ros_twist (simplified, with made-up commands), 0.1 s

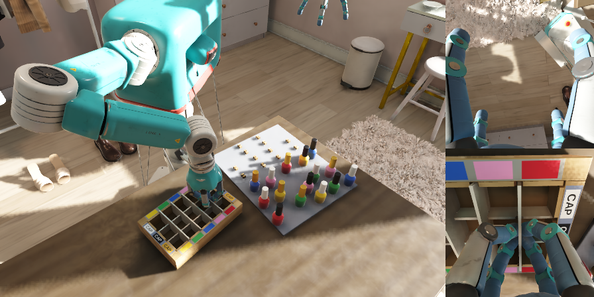R 307 -449 41, 4 0 -100, 95 32 4, 0, tips 0 -7 122, 7 0 122, 0 7 122, -7 0 122. L 475 195 302, 0 0 -100, 0 -100 0, 126, tips 0 73 123, 73 0 123, 0 -73 123, -73 0 123. Base. Camera 518 -907 692, -25 69 -68, 94 33 -1

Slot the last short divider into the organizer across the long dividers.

right_twist: {linear: {x: 0.000, y: -0.001, z: 0.024}, angular: {x: 0.00, y: 0.00, z: 0.00}}
right_gripper: {position: 0.000}
right_thumb: {thumb_x: 0.000, thumb_y: 0.000, thumb_z: 0.000}
right_index: {index_x: 0.000, index_y: 0.000, index_z: 0.000}
right_middle: {middle_x: 0.000, middle_y: 0.000, middle_z: 0.000}
right_ring: {ring_x: 0.000, ring_y: 0.000, ring_z: 0.000}
left_twist: {linear: {x: 0.000, y: 0.000, z: 0.000}, angular: {x: 0.00, y: 0.00, z: 0.00}}
left_gripper: {position: 0.126}
left_thumb: {thumb_x: 0.000, thumb_y: 0.000, thumb_z: 0.000}
left_index: {index_x: 0.000, index_y: 0.000, index_z: 0.000}
left_middle: {middle_x: 0.000, middle_y: 0.000, middle_z: 0.000}
left_ring: {ring_x: 0.000, ring_y: 0.000, ring_z: 0.000}
cmd_vel: {linear: {x: 0.000, y: 0.000}, angular: {z: 0.00}}
